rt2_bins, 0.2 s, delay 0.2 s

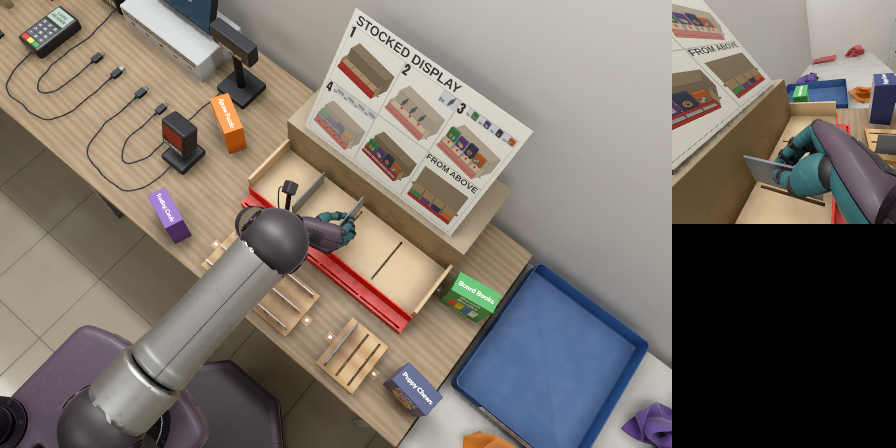R 648 -16 148, 78 -6 -62, 1 -99 10, 0, tips 15 39 124, 21 53 126, 4 53 125, -13 53 121, -27 52 109. Base. Camera 229 -215 1322, 31 17 -94, 61 -79 7

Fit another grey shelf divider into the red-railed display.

0 128 128 124 128 128 128 254 128 128 128 128 128 128 128 128 128 128 128 128 128 128 128 128 128 128
